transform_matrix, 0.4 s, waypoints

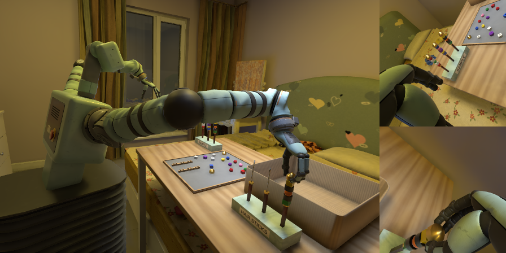R 389 -686 974, -1 0 -100, -49 -87 0, 22, tips 12 21 104, 18 57 105, 3 55 105. L 529 240 1078, 0 0 -100, -77 64 0, 81, tips 13 10 103, 18 -89 104, 3 -90 105. Base. Camera -140 -858 1209, 66 71 -23, 74 -67 5
right matrix: 0.870 -0.492 -0.005 0.389 -0.492 -0.870 0.003 -0.686 -0.006 0.000 -1.000 0.974; gripper: 0.022; thumb: 0.012 0.021 0.104; index: 0.018 0.057 0.105; middle: 0.003 0.055 0.105
left matrix: -0.640 -0.769 0.001 0.529 -0.769 0.640 -0.003 0.240 0.001 -0.003 -1.000 1.078; gripper: 0.081; thumb: 0.013 0.010 0.103; index: 0.018 -0.089 0.104; middle: 0.003 -0.090 0.105
base: 0.000 0.000 0.000

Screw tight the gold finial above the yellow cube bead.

right matrix: 0.871 -0.491 -0.007 0.391 -0.491 -0.871 0.006 -0.686 -0.009 -0.001 -1.000 0.974; gripper: 0.030; thumb: 0.013 0.018 0.104; index: 0.018 0.060 0.105; middle: 0.003 0.061 0.105
left matrix: -0.640 -0.769 0.000 0.530 -0.769 0.640 -0.002 0.240 0.001 -0.002 -1.000 1.078
